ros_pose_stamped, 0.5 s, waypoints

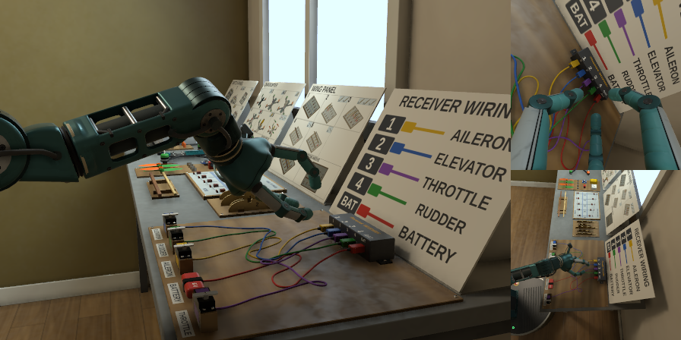R 559 55 95, 82 -11 -56, 16 -89 42, 45, tips 0 -31 153, 27 15 152, -27 15 153. Camera 176 -621 301, 40 90 -20, 91 -41 -1
pose: {position: {x: 0.5594, y: 0.0548, z: 0.0954}, orientation: {x: 0.865, y: 0.173, z: 0.445, w: 0.154}}
gripper: {position: 0.0450}
thumb: {thumb_x: 0.0000, thumb_y: -0.0308, thumb_z: 0.1525}
index: {index_x: 0.0266, index_y: 0.0153, index_z: 0.1522}
middle: {middle_x: -0.0268, middle_y: 0.0155, middle_z: 0.1529}

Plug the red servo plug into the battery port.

finished: true
